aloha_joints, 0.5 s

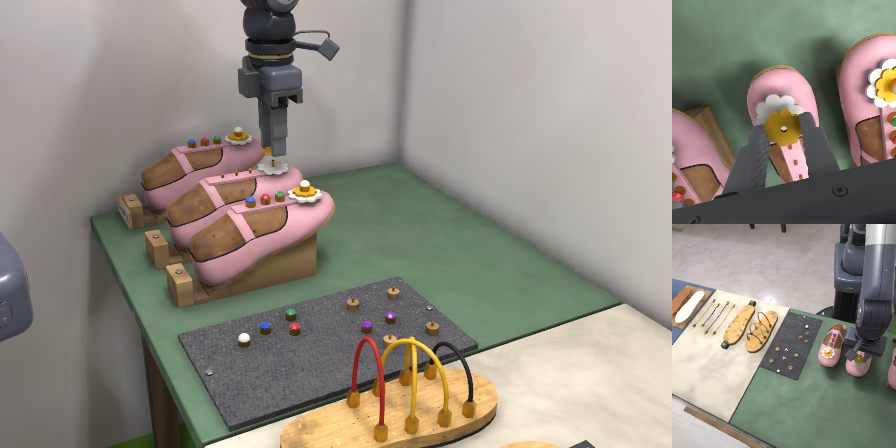R joints 3 44 79 0 57 14, 559 -26 158, 1 -1 -100, -29 -96 1, 29. Torso joints 549. Camera -64 -781 508, 64 63 -44, 71 -70 2
[0.049, 0.764, 1.376, -0.008, 0.992, 0.247, 0.27, 0.549]

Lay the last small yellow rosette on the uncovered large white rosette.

[0.042, 0.778, 1.370, -0.005, 0.984, 0.238, 0.21, 0.549]
